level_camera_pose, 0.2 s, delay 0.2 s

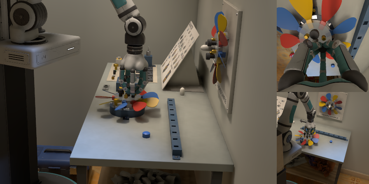R -2 518 1611, 0 100 0, 50 0 -86, 17, tips 0 -16 146, 15 -5 146, 12 11 146, -10 15 146, -17 -5 146. Camera 614, 1 31 95, 100 -3 0
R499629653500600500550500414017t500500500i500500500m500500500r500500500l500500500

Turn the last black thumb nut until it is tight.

R499629652500600500467500406002t500511494i485507491m483490490r509484489l518504490
